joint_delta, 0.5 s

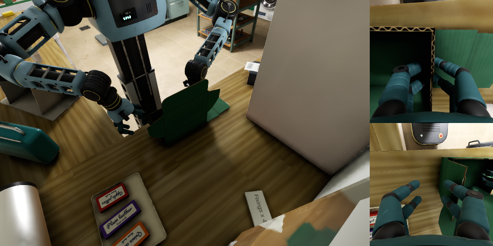R joints 57 72 -74 116 -95 69 134, 405 -241 125, 1 27 -96, 4 96 27, 44, tips 19 -29 131, 19 31 131, -19 29 132, -19 -29 131. L joints 65 21 -95 87 -114 75 157, 434 40 25, 0 0 -100, 7 100 0, 0, tips 18 9 129, 19 -5 128, -19 -6 128, -19 7 129. Torso joints 885. Base. Camera 902 -349 656, -54 36 -76, 62 78 -6

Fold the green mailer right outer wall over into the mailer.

R522372460512397538653513t500495500i500509500m500507500r500493500 L501501500502500500501500t500491496i500514493m500518489r500482490 B500500500
